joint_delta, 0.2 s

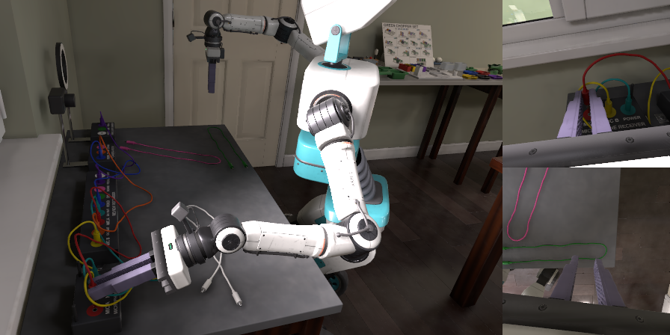R joints 116 30 -107 74 -68 94 17, 539 -198 922, 0 -1 -100, 42 -91 1, 30. L joints 143 135 -125 98 -133 31 10, 385 764 822, 78 52 -34, 56 -83 0, 12. Torso joints 213. Base. Camera 22 1183 1370, 20 -86 -47, -96 -27 9

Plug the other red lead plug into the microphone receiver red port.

L508497494498493502505488 B500500500
